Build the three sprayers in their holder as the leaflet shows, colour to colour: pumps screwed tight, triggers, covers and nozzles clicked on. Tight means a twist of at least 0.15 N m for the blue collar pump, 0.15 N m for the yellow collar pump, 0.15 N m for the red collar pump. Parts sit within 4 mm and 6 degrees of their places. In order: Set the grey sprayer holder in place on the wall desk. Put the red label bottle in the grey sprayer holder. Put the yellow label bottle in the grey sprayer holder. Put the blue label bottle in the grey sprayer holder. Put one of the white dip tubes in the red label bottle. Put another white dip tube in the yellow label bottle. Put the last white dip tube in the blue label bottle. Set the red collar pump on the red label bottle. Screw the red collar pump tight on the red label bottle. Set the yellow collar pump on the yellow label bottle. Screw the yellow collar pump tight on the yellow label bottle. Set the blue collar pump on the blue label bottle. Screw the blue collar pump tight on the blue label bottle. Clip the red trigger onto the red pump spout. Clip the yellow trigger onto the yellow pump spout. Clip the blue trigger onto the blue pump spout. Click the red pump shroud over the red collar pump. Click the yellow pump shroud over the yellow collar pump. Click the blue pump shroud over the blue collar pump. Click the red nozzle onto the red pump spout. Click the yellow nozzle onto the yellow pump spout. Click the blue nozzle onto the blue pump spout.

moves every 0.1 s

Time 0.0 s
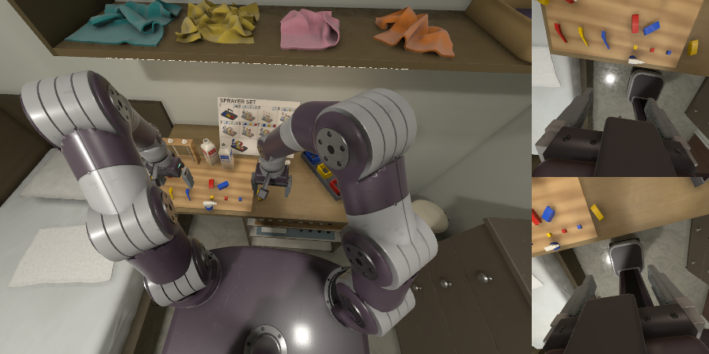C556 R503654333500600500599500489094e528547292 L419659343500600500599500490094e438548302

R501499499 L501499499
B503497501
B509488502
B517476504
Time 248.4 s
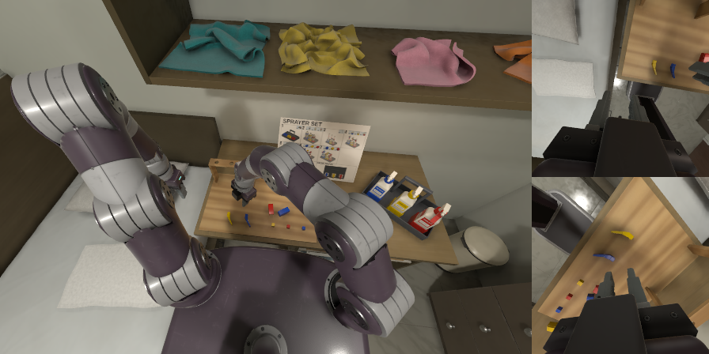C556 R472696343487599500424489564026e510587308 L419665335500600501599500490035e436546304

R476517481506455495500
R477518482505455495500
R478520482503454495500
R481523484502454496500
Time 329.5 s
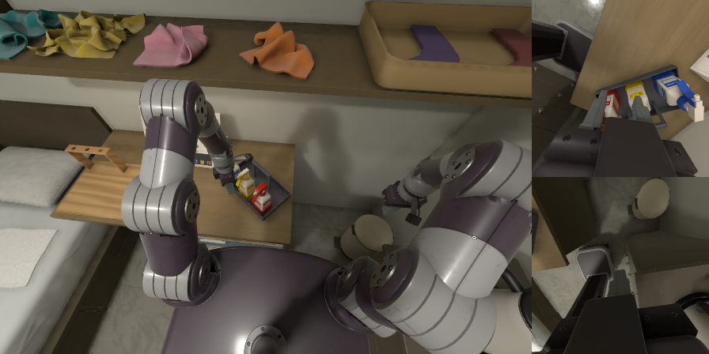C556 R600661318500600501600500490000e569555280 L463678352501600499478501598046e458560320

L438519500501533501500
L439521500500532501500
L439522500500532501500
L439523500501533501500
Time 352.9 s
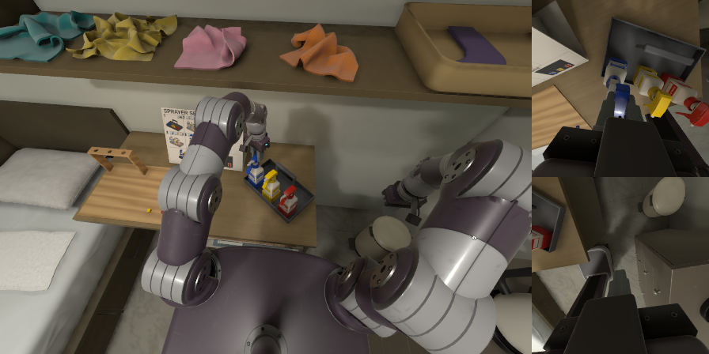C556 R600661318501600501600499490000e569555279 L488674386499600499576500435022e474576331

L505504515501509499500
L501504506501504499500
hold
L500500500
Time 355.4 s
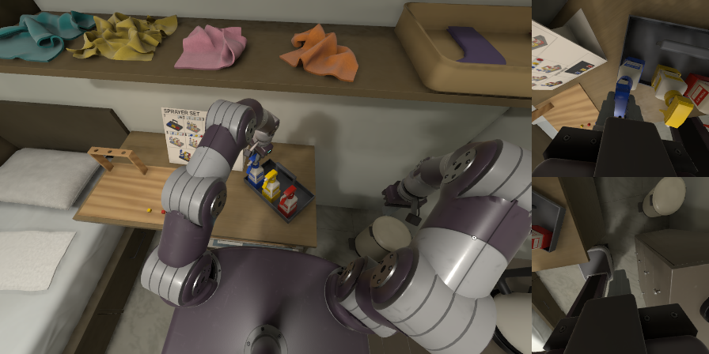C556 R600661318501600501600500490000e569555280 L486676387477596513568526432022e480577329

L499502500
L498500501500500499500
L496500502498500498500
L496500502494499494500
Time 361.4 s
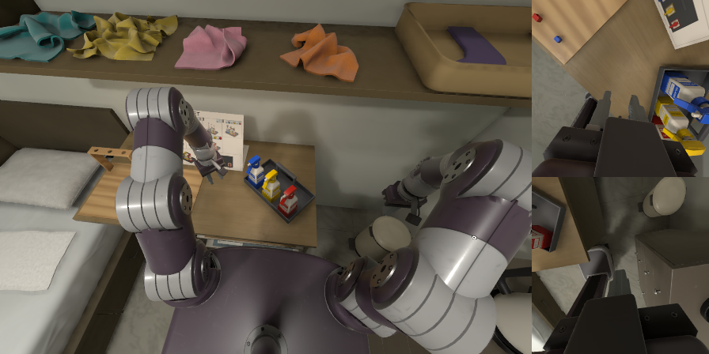C556 R600661318500600501600500490000e569555280 L443681361501600500576499566034e448565323

L446517477499450501500
L446518478499450501500
L446519479500450501500
L446520480500450502500
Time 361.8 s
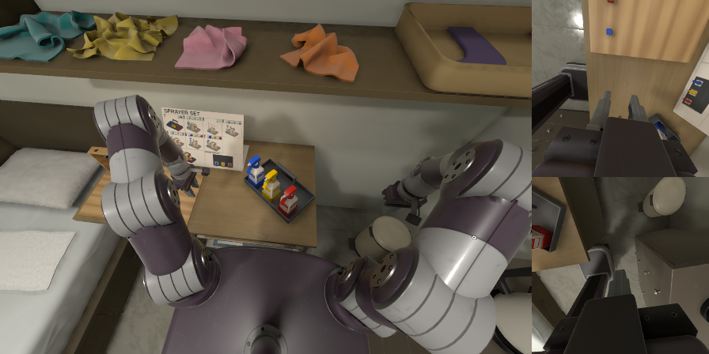C556 R600661318501600501600500490000e569555280 L422688352501600500518500598034e432570321

L446522481499450502500
L446523483500450501500
L446524485500449502500
L447526487499450502500
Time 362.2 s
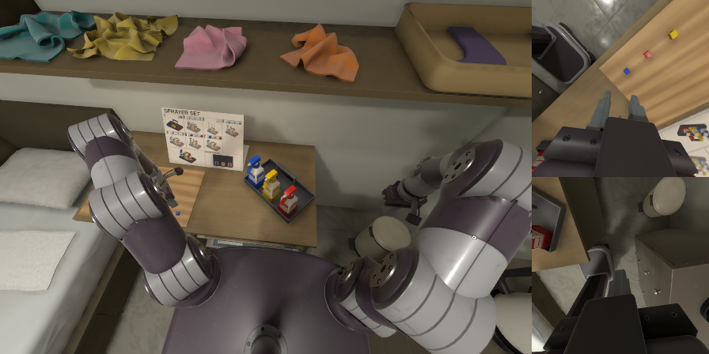C556 R600661318501600501600500490000e569555280 L396700343501600499436501577034e415580318

L449527490500452502500
L458526496500458502500
L469525502500465502500
R501500499 L481519506500476502500
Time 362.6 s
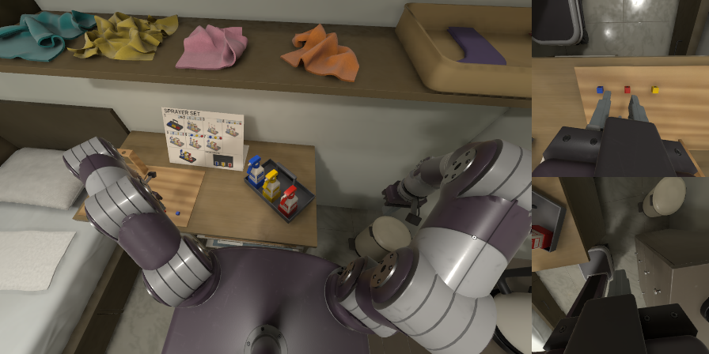C556 R600661319501600501600499490000e570555280 L378712341501600499403501524034e404594317

L492513507500486501500
L497507504501493501500
L500503501
hold
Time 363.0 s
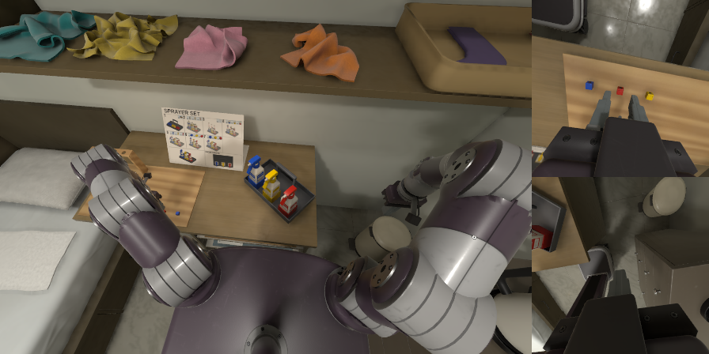C556 R600661318501600501600499490000e570555280 L375716343501600499400501510034e402600317

hold
hold
hold
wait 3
L502499498
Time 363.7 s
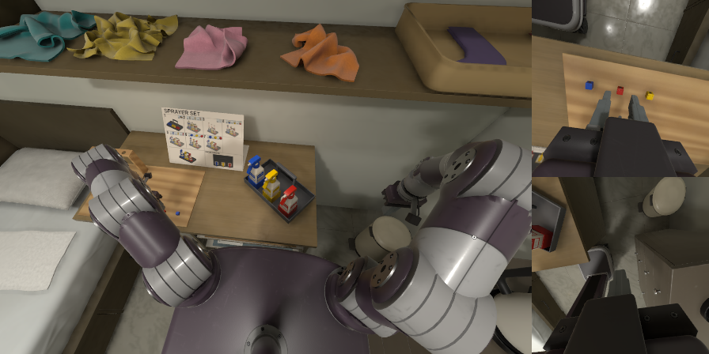C556 R600661318501600501600499490000e570555280 L375716343500600499401500510034e402600317

hold
hold
hold
L500505499
L500512499
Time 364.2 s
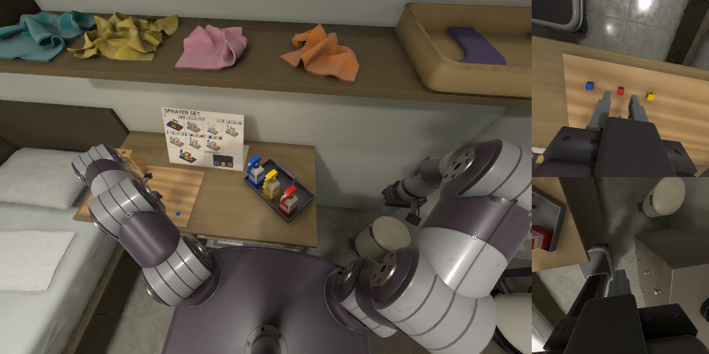C556 R600661319501600501600499490000e570555280 L376717343500600499401500510034e402600318

L500518499500499500500
L500521499
L500520498
L500515499501500501500
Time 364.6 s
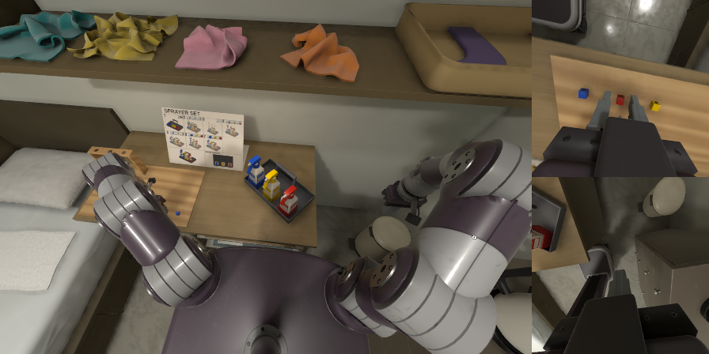C556 R600661318501600501600499490000e570555280 L376726343501600499400501509034e402609318

L501508499
L501503499
hold
hold
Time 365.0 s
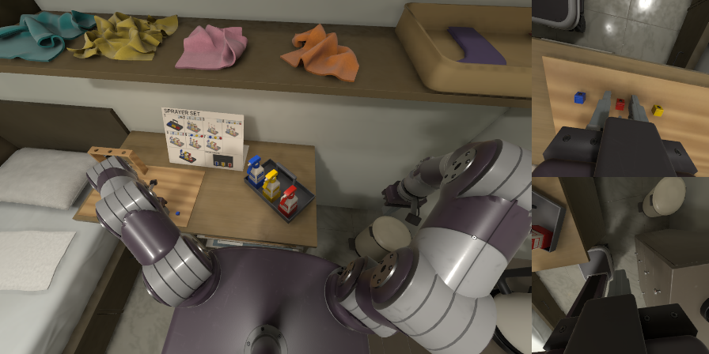C556 R600661318501600501599499490000e570555280 L376729343500600500400500509034e401611318

L500499499500500500466
hold
hold
L501499499
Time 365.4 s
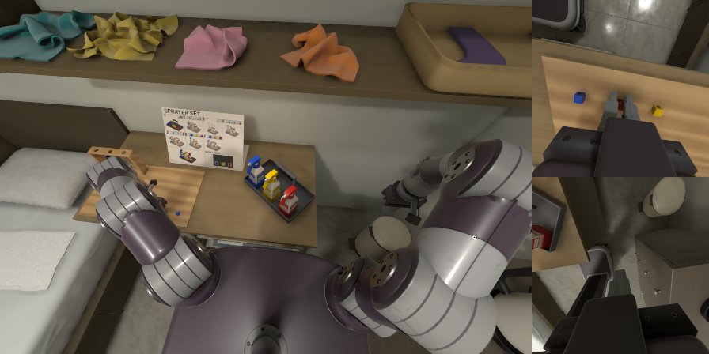C556 R600661318501600501600499490000e570555280 L376729343500600500400500509014e401611318

R499500500 L501497499
R492502504500504501500 L501488499
R484505510500508502500 L501477499
R475508516500512504500 L507473499500502500500
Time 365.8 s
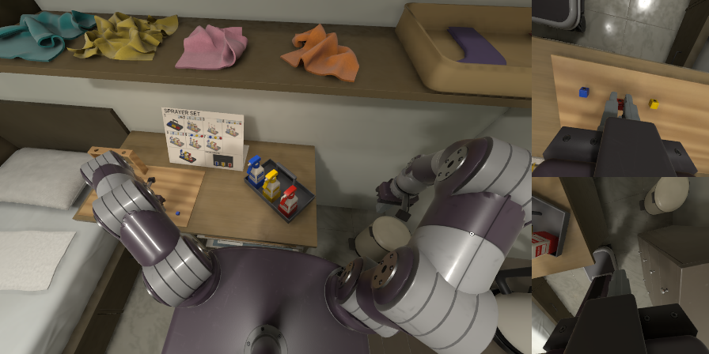C556 R595663322499600500598501482000e569556282 L376722343499600500400499510014e402606318

R469510520500515505500e497502518 L515473500500504500500e504485499
R467511521500516505500 L528474502500506499500
R467511522501515505500 L541476503499508499500
R467511521500515505500 L551480503499509500500
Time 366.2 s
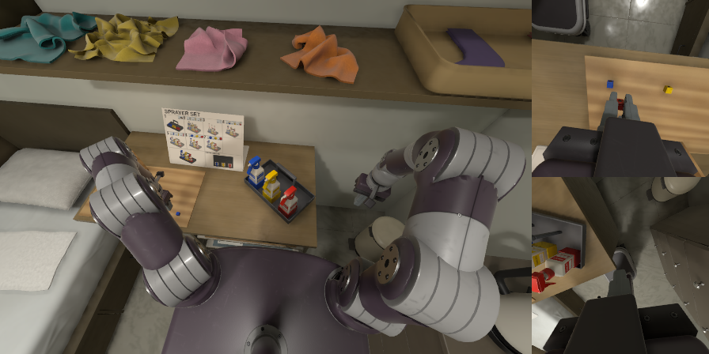C556 R582668331493600501592507462000e567559290 L387714344499600500402499518014e410595319

R467511521500516505500 L556482504500509499500
R467511521500516506500 L558484504500509499500
R467510522500515506500 L558486503500509499500
R467510522499515505500 L558486503499509499500
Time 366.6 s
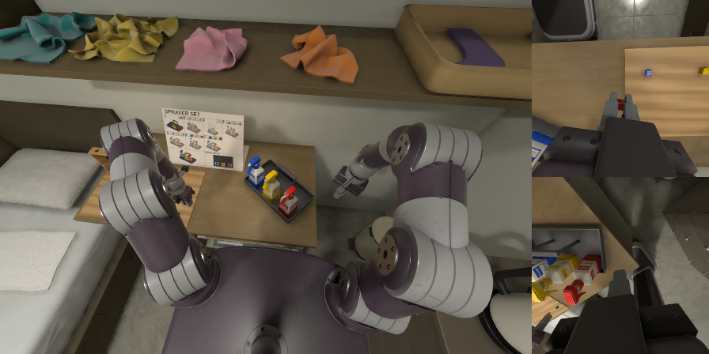C556 R565674342486599501578512439000e562563298 L415706347499600500406499533014e425585323

R468510522499515505500 L556485504499509499500
R473508518499513505500 L546487503500508499500
R480505513500510504500 L534490502500506498500
R489502506500505502500 L519494500
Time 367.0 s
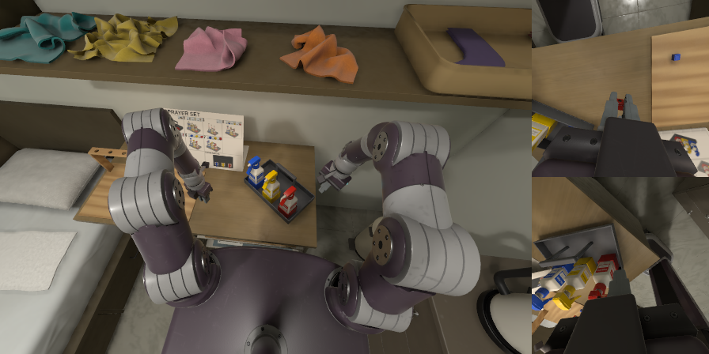C556 R554677348481598502566514427000e558568304 L431702349499600500409499542014e439579325

R496500501
hold
hold
L501499500
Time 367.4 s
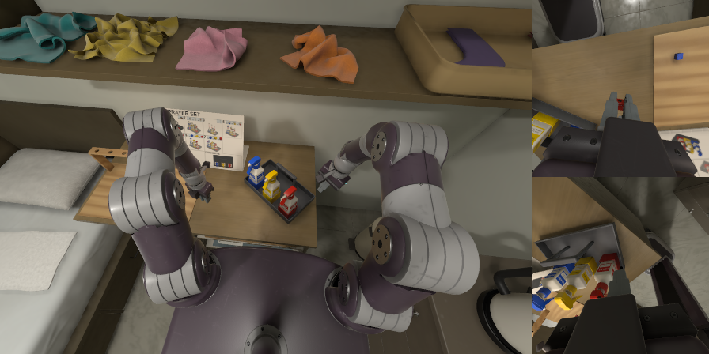C556 R554677349480598502565515426000e558568304 L433701349500600500410500543014e440578325

hold
B500496500
B500483500
B500468500
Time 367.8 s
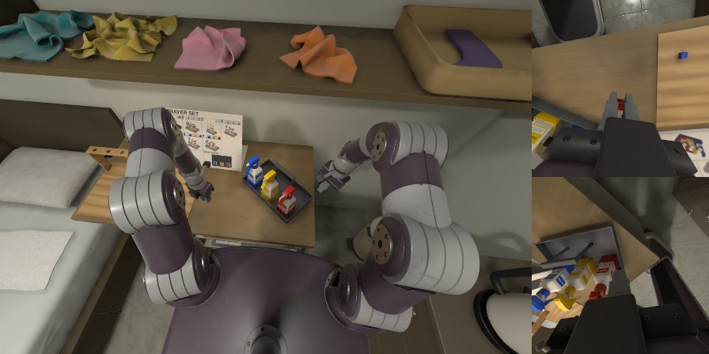C556 R555677349481598502566514426000e561568304 L435702349501600500410501543014e443578325

B500458500
B500456500
B500463500
L496501499500500500500 B500478500
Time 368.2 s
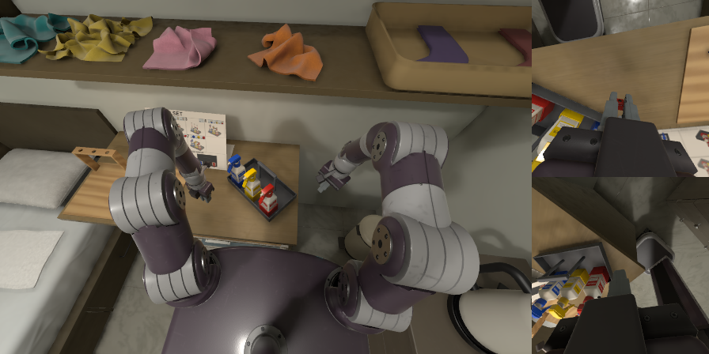C556 R552678349479598502565515426000e553568305 L431701349499600500410499543014e435578325

hold
hold
hold
L502498499
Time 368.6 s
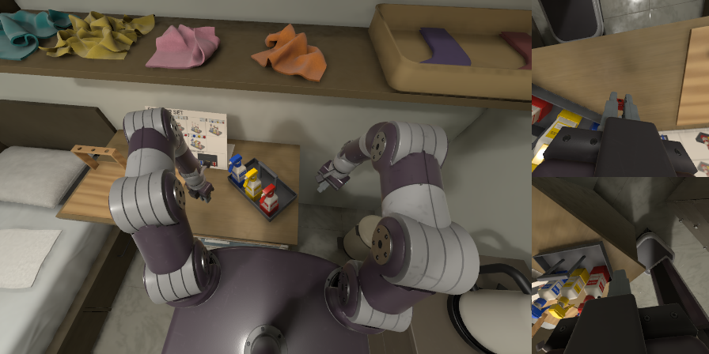C556 R554677349481598502566514426000e560568304 L434702349500600500410500543014e442578325

hold
hold
hold
hold
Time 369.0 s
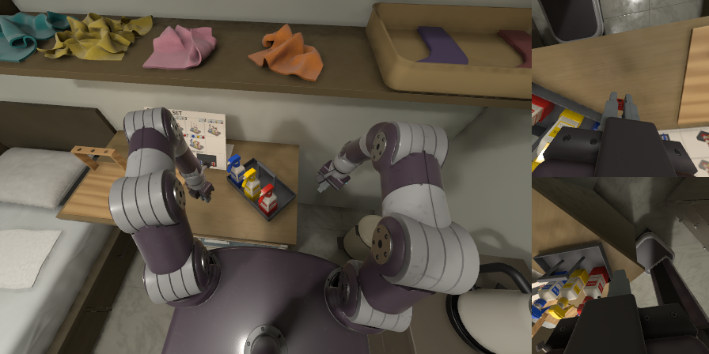C556 R553678349480598502565515426000e557568304 L433701349500600500410500543014e439578325

R487502507499505501500 L512493497500502500500
R476505515498510503500 L529485494500505500500
R468506522498514505500 L542478492500508500500
R461506527497517506500 L549473490500509499500
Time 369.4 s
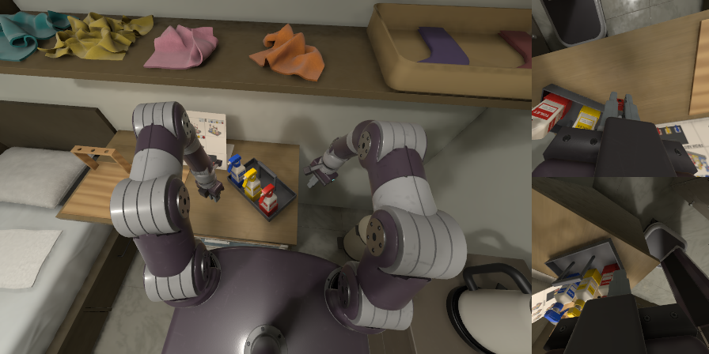C556 R544680355477597502555515417000e554571309 L444696347499600500413499549014e449573323

R456505528496518506500 L552470489500509499500
R454504529496519506500 L552470490499509499500
R454505529496519506500 L552471490499510499500
R455507529496518507500 L552473490499510498500
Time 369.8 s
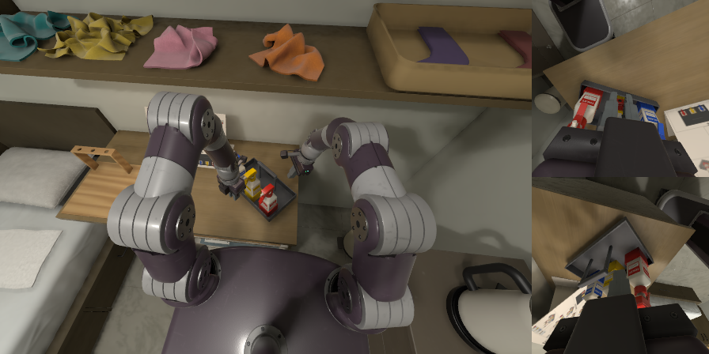C556 R522683370469595502525510404000e545579317 L470681343499600501422499563014e464562314

R459510528496517507500 L548477490499508498500
R463513525496516506500 L543484491499507499500
R472515517497513505500 L532495493499506499500
R482517511498510504500 L521505495500504499500
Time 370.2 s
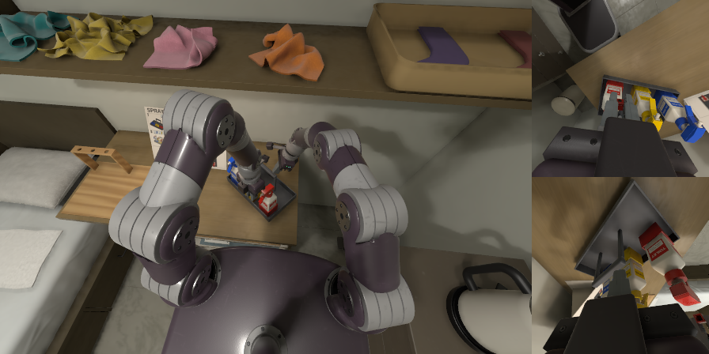C556 R508689379462593503503504400000e538591324 L486677340500600500429500570014e473558308

R490518506499507503500 L511512497500502499500
R497517502 L504515499
R499512500500501501500 L501513499
R500510499 L500508499
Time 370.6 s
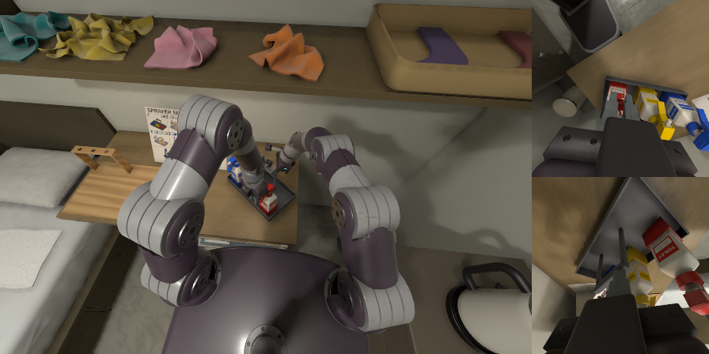C556 R506694381460592504499503400000e538597327 L488683341500600500430500571014e476562313

hold
hold
hold
hold
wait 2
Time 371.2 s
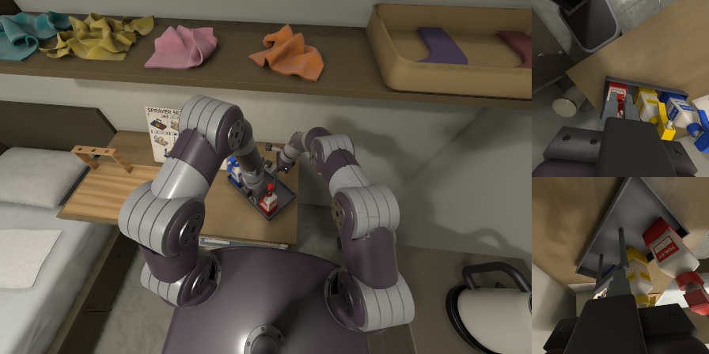C556 R506694381460592504499504400000e538597328 L488683341500600500430500571014e476563313

L500500502
L500500503
L500500502
hold
hold
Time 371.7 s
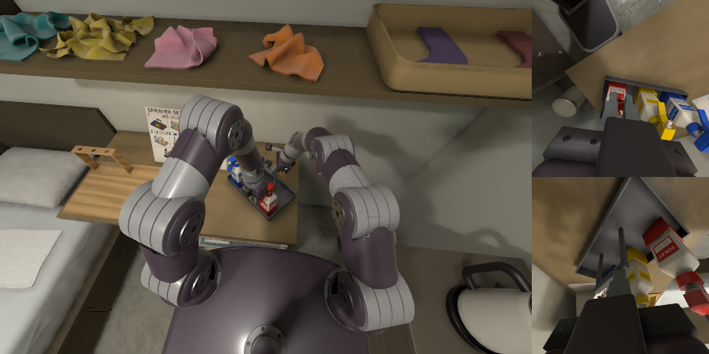C556 R506694381460592504499504400000e538597327 L488683341500600500430500571014e476563314

hold
L500500501
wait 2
L501499501500501500500
L503499502
L504499503500501501500
L504499503
